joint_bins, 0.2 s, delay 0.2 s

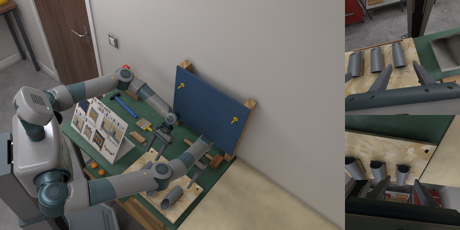R joints 78 2 -97 34 -88 110 4, 658 -145 957, -50 -28 -82, 49 -87 0, 80. L joints 82 23 -105 78 -58 79 72, 549 63 963, -52 -26 -82, -43 90 -2, 70. Torso joints 835. Base. Camera 287 -787 2423, 25 58 -78, 94 -33 6

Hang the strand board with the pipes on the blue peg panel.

128 128 128 128 128 128 128 159 128 128 128 128 128 128 128 139 128 128 128 128
